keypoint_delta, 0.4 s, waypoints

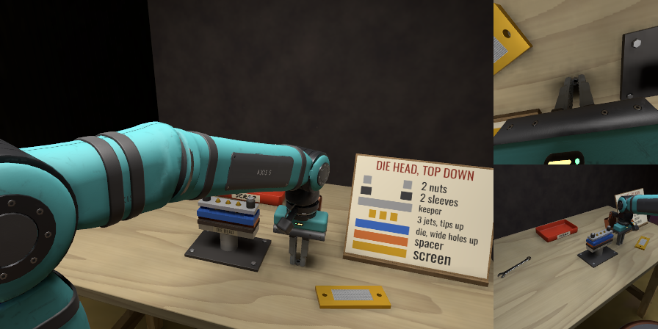R 117 504 666, 0 100 0, -95 0 31, 12. Base. Camera 519, 0 38 93, 100 0 0

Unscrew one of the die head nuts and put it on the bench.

R500502501513499495486499504 B500500500
